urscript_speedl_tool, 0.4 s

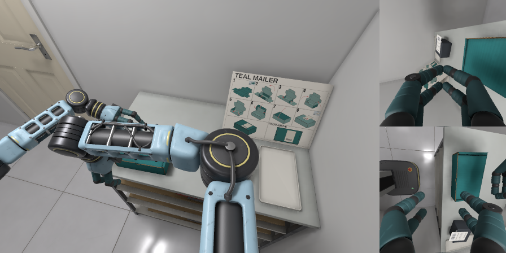R -228 522 269, 5 98 20, 21 -21 96, 65, tips 19 -41 131, 19 40 131, -19 40 131, -19 -40 131. L -193 543 437, 89 42 -19, -41 91 9, 0, tips 19 7 130, 19 -6 130, -19 -7 130, -19 6 130. Base. Camera 1548, -1 78 63, 100 1 0

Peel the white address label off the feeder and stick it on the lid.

speedl(in_tool([-0.094, 0.061, 0.121, -1.11, -0.21, 0.19]), a=5) # right
rq_move(148) # right
set_thumb([0.000, 0.016, 0.000]) # right
set_index([0.000, -0.017, -0.001]) # right
set_middle([0.000, -0.017, -0.001]) # right
set_ring([0.000, 0.018, 0.001]) # right
speedl(in_tool([-0.016, 0.027, -0.013, -0.34, -0.35, -0.53]), a=5) # left
rq_move(255) # left
set_thumb([0.000, 0.000, 0.000]) # left
set_index([0.000, 0.000, 0.000]) # left
set_middle([0.000, 0.000, 0.000]) # left
set_ring([0.000, 0.000, 0.000]) # left
set_base([0.000, 0.000, 0.000])
